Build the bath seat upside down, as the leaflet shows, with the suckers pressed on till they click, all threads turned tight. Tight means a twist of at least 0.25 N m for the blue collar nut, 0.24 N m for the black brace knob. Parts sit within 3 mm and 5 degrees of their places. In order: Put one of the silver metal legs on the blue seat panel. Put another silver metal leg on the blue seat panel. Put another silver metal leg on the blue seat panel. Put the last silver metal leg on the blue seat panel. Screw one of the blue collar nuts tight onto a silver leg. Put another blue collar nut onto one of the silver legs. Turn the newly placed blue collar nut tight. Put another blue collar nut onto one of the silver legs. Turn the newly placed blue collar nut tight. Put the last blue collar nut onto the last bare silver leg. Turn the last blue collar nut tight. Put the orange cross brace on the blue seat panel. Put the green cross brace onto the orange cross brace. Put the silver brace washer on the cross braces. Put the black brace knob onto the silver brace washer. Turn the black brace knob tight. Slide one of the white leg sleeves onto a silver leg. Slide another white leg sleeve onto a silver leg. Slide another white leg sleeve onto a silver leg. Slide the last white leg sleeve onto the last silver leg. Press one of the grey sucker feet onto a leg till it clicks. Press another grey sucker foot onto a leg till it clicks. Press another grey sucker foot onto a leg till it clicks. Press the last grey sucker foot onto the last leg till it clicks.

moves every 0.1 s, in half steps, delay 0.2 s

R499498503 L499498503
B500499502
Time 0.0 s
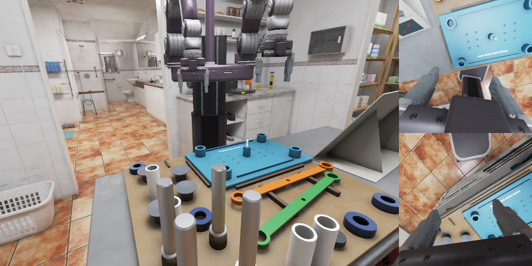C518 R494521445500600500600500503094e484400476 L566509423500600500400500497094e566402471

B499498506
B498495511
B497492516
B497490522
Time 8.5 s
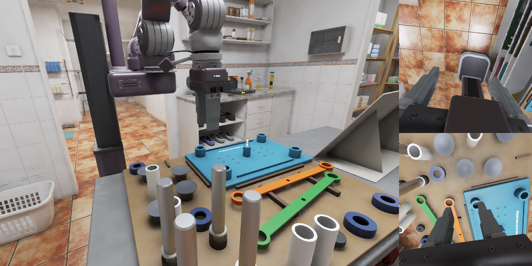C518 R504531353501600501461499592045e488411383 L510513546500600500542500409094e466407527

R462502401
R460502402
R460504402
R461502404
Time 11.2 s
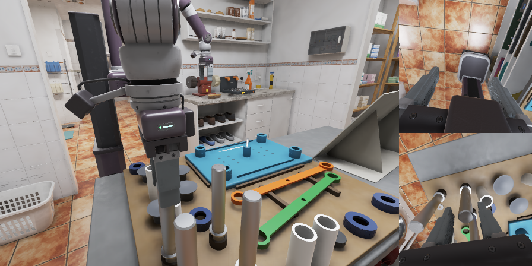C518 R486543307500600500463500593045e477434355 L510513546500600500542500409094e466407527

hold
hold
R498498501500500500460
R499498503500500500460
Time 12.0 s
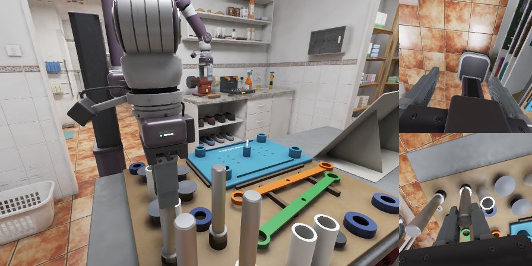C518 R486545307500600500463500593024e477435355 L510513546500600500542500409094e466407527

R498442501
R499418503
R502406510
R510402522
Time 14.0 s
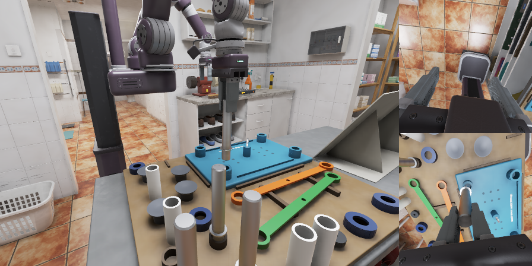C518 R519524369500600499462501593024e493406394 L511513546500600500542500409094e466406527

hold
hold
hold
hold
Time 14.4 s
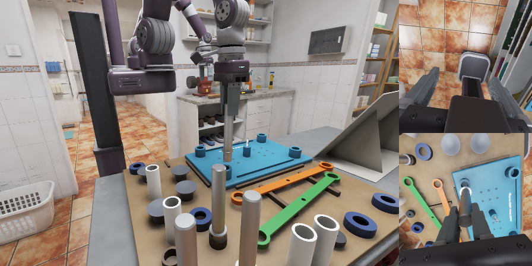C518 R520527370500600500462500593024e495407394 L510513546500600500542500409094e466406527

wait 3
R490508495
R484518491502500499500
R487522492
R492520495
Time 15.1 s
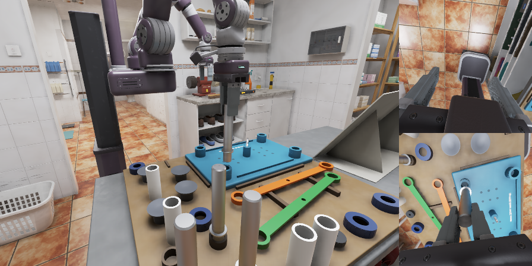C518 R520527370500600500462500593024e496408393 L510513546500600500542500409094e466406527

R496520499
R496518501
R496518501
R496520501
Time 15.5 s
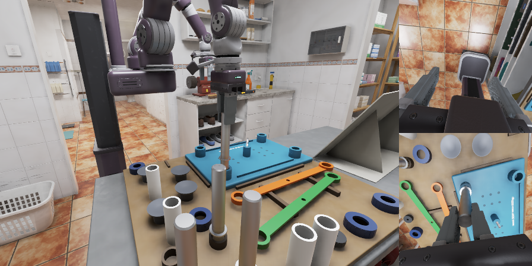C518 R518533369500600501462499593024e497411389 L510513546500600500542500409094e466406527

R498518501
R498516501
R496514501
R496508501
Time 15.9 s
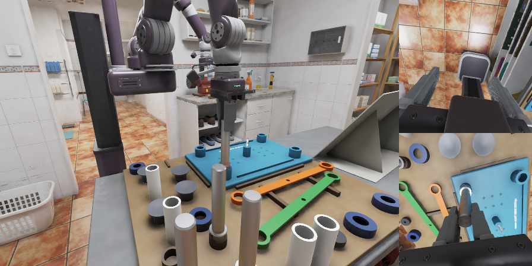C518 R518537369500600501462499593024e500414387 L510513546500600500542500409094e466406527

hold
hold
hold
R498498501500500500521
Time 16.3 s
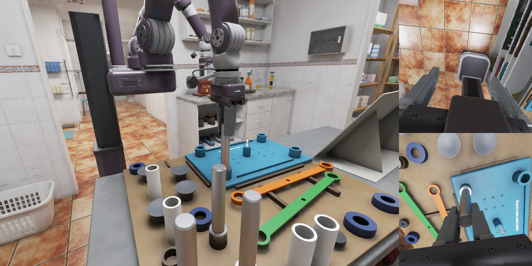C518 R518540369500600501462499593024e501416386 L511513546500600500542500409094e466406527

hold
hold
hold
R496488501
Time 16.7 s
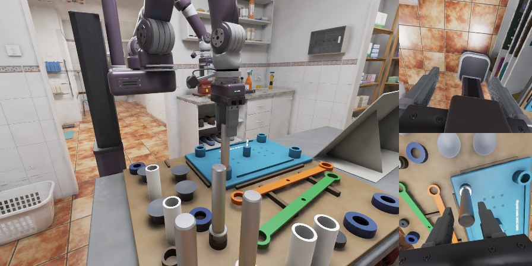C518 R518540369500600501462499593045e501416386 L510513546500600500542500409094e466406527

R496470501
R494450489
R489436470
R486444443
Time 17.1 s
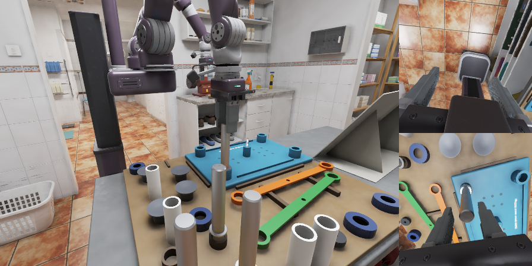C518 R518536369500600501462499593045e499414387 L511513546500600500542500409094e466406527

R483470417500500500500
R479494401
R480506397498500501500
R478512397
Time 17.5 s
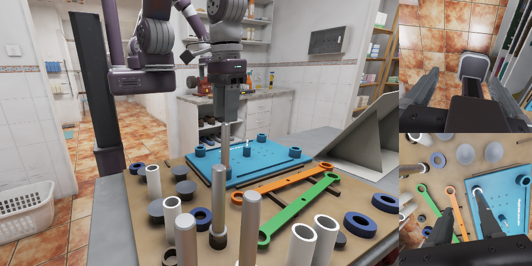C518 R515526355501600501462500593045e492409386 L510513546500600500542500409094e466406527

R478512397
R477510402
R479512406
R482516421
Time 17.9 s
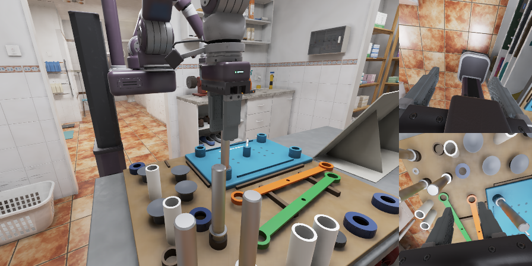C518 R511529335501600501462499593045e490416374 L511513546500600500542500409094e466406527

R488522449
R493520475
hold
hold
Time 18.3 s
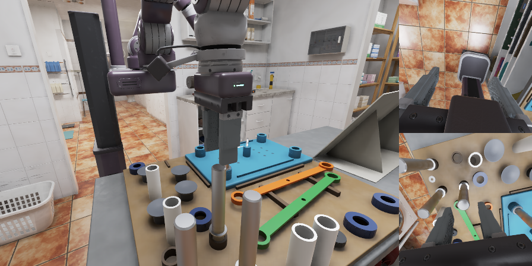C518 R508533318500600501462499593045e489425364 L510513546500600500542500409094e466406527

R498498501
hold
R498506501
R498518501
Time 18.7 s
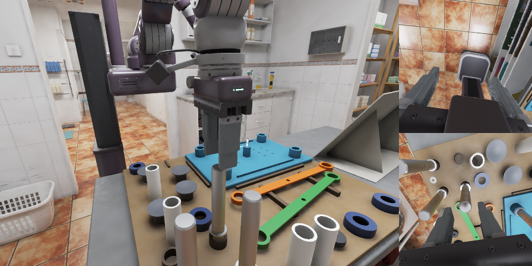C518 R507534318500600500462500593045e489426363 L510513546500600500542500409094e466406527

R498530501
R499538503498502501500
R499536503
R498528501
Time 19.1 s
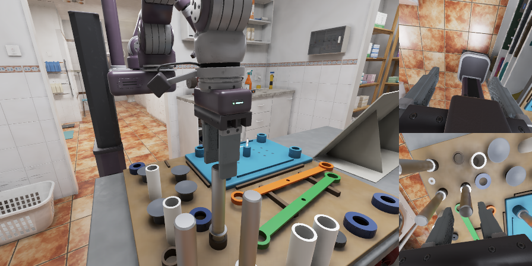C518 R507539317500600500462500593045e489429362 L510513546500600500542500409094e466406527

R498514501
hold
R499500503
hold
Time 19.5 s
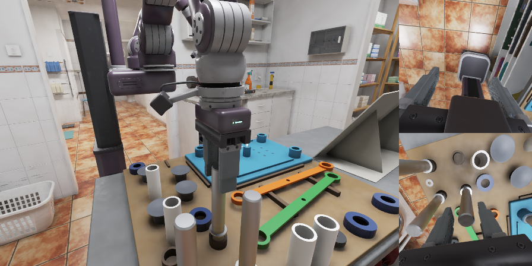C518 R508544317500600499463500593045e490433360 L510513546500600500542500409094e466406527

R498498501
R498498501500500500460
R498498501500500500460
R498498501500500500463
hold
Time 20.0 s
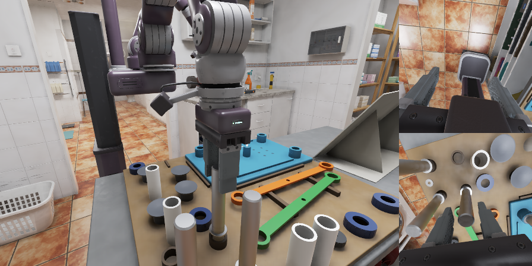C518 R508545317500600499463501593037e490433360 L510513546500600500542500409094e466406527

R499486503
R497466503
R503444514
R512424532
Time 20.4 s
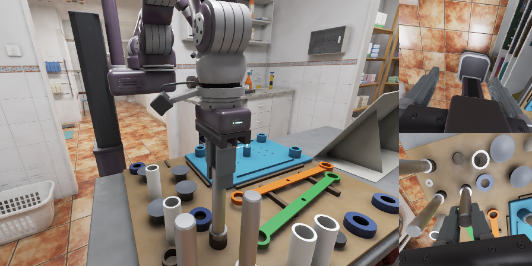C518 R508544317500600500463500593024e490433360 L510513546500600500542500409094e466406527

R525426557
R537444578
R544466593
R546484598
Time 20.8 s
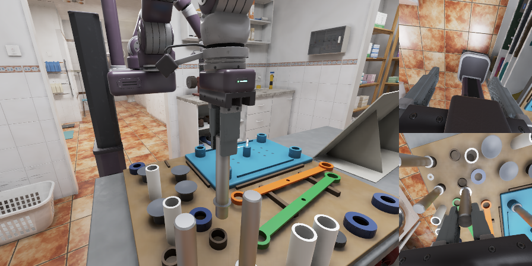C518 R511530324500600499463501593024e490421369 L510513546500600500542500409094e466406527

R546492598
R547494600
R545494601
R545496601
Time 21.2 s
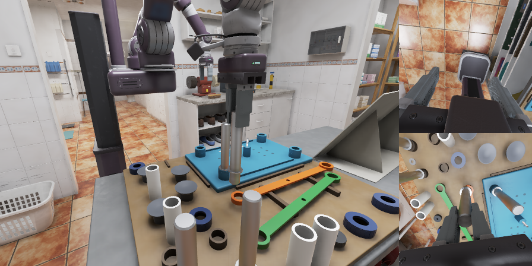C518 R521526344500600498463501593024e495413381 L511513546500600500542500409094e466406527

R547496600
R546496598
R544498599
R546496598
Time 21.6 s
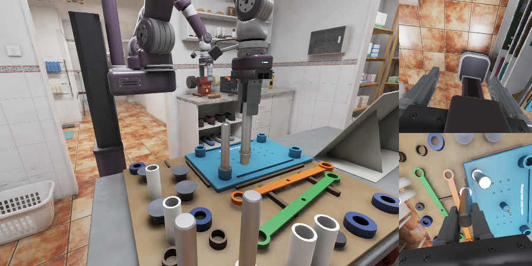C518 R532525365500600498463501593024e501410393 L510513546500600500542500409094e466406527

R547496600
R547496600
R547496600
R546496598
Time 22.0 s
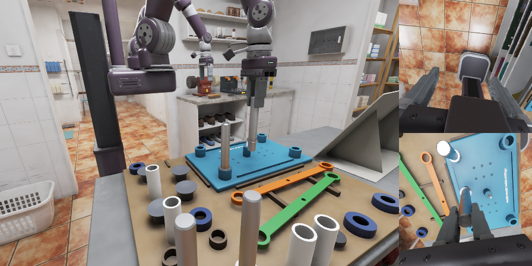C518 R543525386499600498463501593024e506409404 L511513546500600500542500409094e466406527

R546496598502498499500
R547494600
R547496600
R549496599
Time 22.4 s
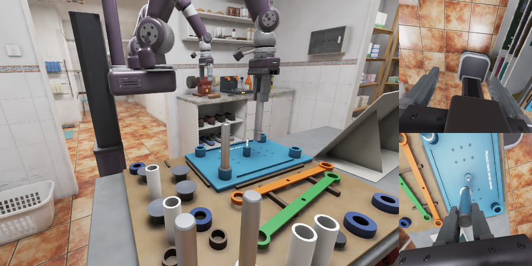C518 R554524407500600498463502593024e511410415 L511513546500600500542500409094e466406527

R546496598
R545498594
R537504578
R523514551
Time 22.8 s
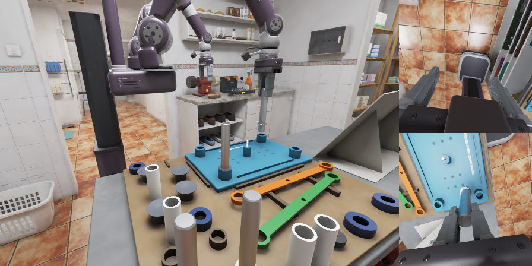C518 R564523428500600498462502593024e517414427 L511513546500600500542500409094e466406527

R512514528
hold
R499500503
hold
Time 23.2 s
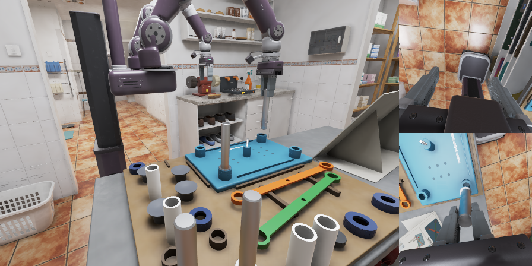C518 R570526441500600499462501593024e521418433 L511513546500600500542500409094e466406527

hold
R492510496502500499500
R487520492
R487522492
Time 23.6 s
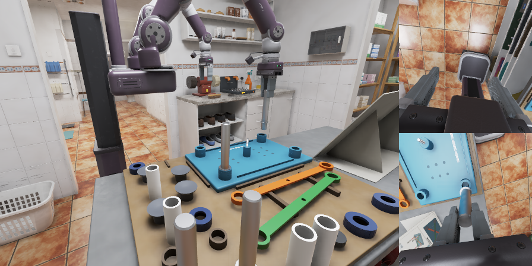C518 R570526441500600499462501593024e521419433 L510513546500600500542500409094e466406527

R492520496
R496520499
R496520501
R498520501
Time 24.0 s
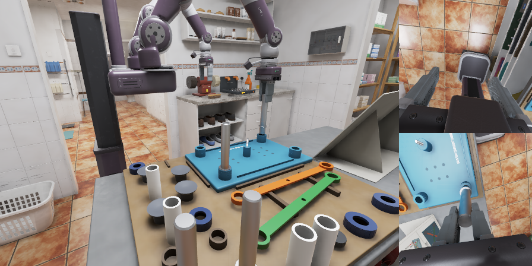C518 R568531440500600500462500593024e522421433 L510513546500600500542500409094e466406527

R497518499
R497518499
R497518499
R498514501
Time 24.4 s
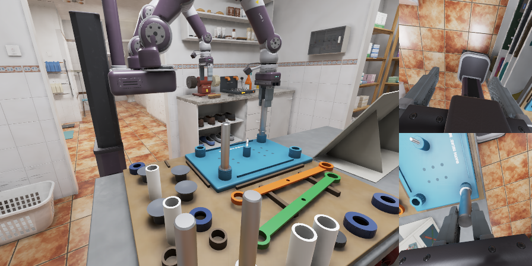C518 R568536440500600500462500593024e524424433 L511513546500600500542500409094e466406527

R498508501
hold
hold
hold
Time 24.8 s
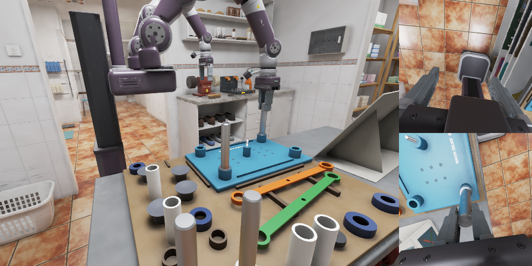C518 R568540440500600500462500593024e526426433 L510513546500600500542500409094e466406527

hold
R497498499500500500521
hold
hold
hold
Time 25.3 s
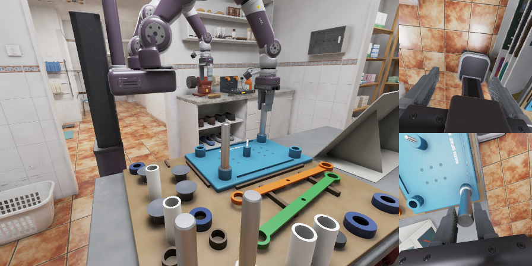C518 R568540440500600500462500593045e526426433 L510513546500600500542500409094e466406527

R498494501
R496476501
R494456496
R484440474501498502500
R472434451499494504500
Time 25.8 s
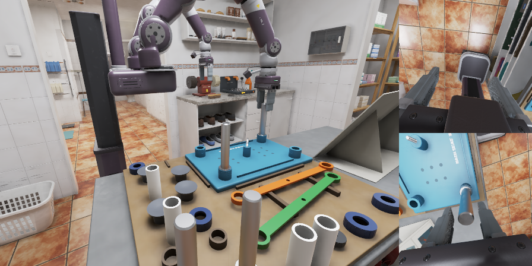C518 R568538440500600500462500593045e525425433 L511513546500600500542500409094e466406527

R460452425496492508500
R452478407495490508500
R449496399496490508500
R448502398495490508500
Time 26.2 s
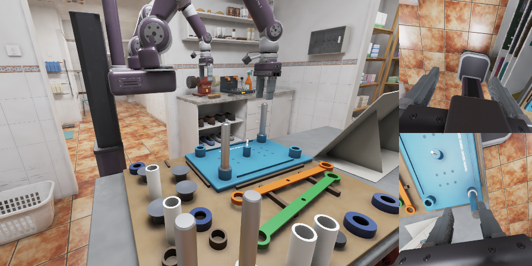C518 R563526430498600499459500591045e518415427 L510513546500600500542500409094e466406527

R448502398495490508500
R446502398495490508500
R446502398495490508500
R446504398493490509500
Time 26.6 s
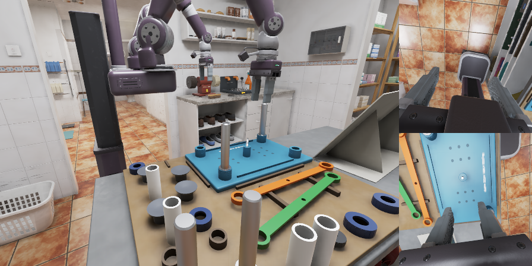C518 R554526411493600497453500588045e514413416 L510513546500600500542500409094e466406527

R449502399492490507500
R448502398492490507500 L498498501
R448502398493490509500
R448502398495490508500
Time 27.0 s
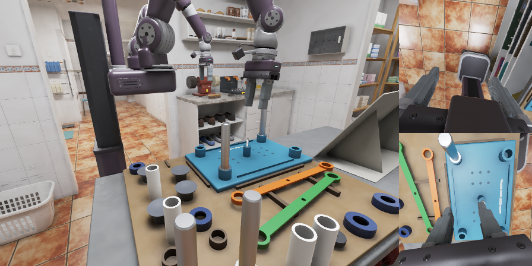C518 R542526386488599493446500584045e511412405 L510513546500600500542500409094e466406527

R449502399494490506500
R448502398492488507500
R448502398492488507500
R450502397492490507500
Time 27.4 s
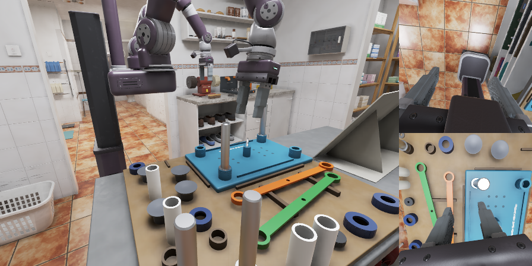C518 R531527364483598489440499580045e507414394 L511513546500600500542500409094e466406527

R450500397492490507500
R448500398491490505500
R448502398491490505500
R448502398490490508500
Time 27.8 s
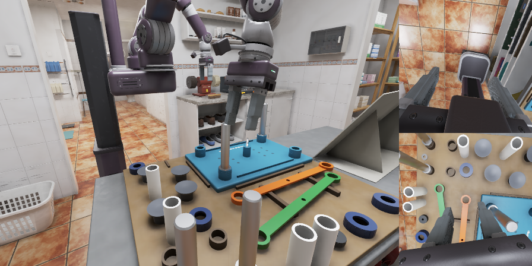C518 R520528342479596484434499575045e502417383 L511513546500600500542500409094e466406527

R450500397490490508500
R450500397491490505500
R450500397491488505500
R448500398491488505500
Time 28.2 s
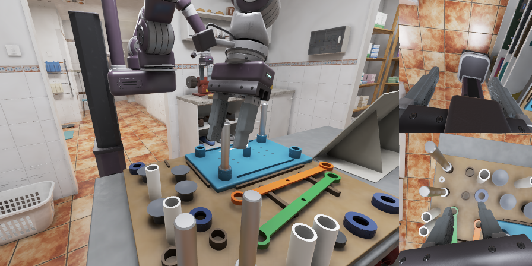C518 R510529319476594477429499570045e498422373 L510513546500600500542500409094e466406527

R451502399491490505500
R455504406491492505500
R467512431493492505500
R479518459494494502500
